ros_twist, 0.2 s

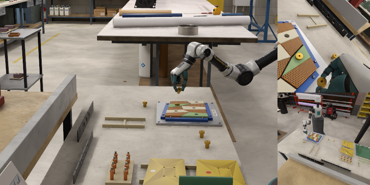R 668 -417 872, 1 8 -100, 96 -26 -1, 9, tips 15 31 124, 16 66 126, 6 44 69, -10 41 61, -21 40 56. Base. Camera 2216 1224 1473, -59 -76 -27, -79 61 1

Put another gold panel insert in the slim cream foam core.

twist: {linear: {x: 0.037, y: 0.146, z: 0.012}, angular: {x: 0.76, y: -0.14, z: 0.42}}
gripper: {position: 0.000}
thumb: {thumb_x: 0.009, thumb_y: -0.003, thumb_z: 0.001}
index: {index_x: 0.000, index_y: 0.000, index_z: 0.000}
middle: {middle_x: 0.000, middle_y: 0.000, middle_z: 0.000}
ring: {ring_x: 0.000, ring_y: 0.000, ring_z: 0.000}
little: {little_x: -0.001, little_y: -0.001, little_z: -0.005}
cmd_vel: {linear: {x: 0.000, y: 0.000}, angular: {z: 0.00}}
